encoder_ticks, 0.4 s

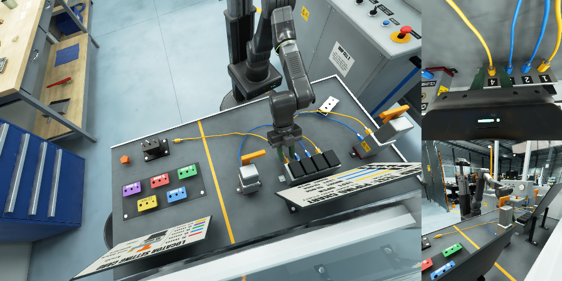R joints 17 36 65 6 47 -11, 690 -244 52, 51 -8 -85, 16 99 0, 31. Torso joints 296. Base. Camera 875 -513 789, -47 4 -88, 40 90 -17
2242,2462,2790,2112,2586,1925,31,296,0,0,2048

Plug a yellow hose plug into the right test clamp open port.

2268,2378,2845,2065,2611,2016,31,296,0,0,2048
